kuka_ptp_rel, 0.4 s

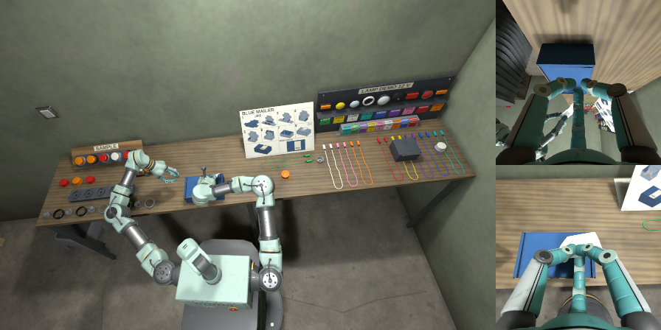R joints 116 0 -96 104 -147 104 9, 528 110 1026, 74 8 -67, -24 -90 -37, 0, tips 0 -10 147, 5 -2 144, -3 4 145. L joints 103 54 -88 70 -94 110 22, 559 320 994, 6 -53 -85, 81 52 -27, 9, tips 0 13 146, 11 -6 146, -11 -6 146. Torso joints 246. Base. Camera -177 -255 2238, 54 12 -83, 6 -99 -10

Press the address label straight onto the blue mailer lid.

R: PTP_REL {A1 1.05, A2 -2.41, A3 -1.33, A4 -1.99, A5 1.37, A6 -2.00, A7 1.76}
R: GRIP(12.3)
R: SET_thumb({thumb_x 0.0, thumb_y 0.3, thumb_z -1.1})
R: SET_index({index_x 0.1, index_y 0.3, index_z -0.6})
R: SET_middle({middle_x 1.2, middle_y -0.3, middle_z -1.2})
L: PTP_REL {A1 0.03, A2 -0.87, A3 -0.30, A4 -1.74, A5 -0.17, A6 0.38, A7 -1.08}
L: GRIP(9.3)
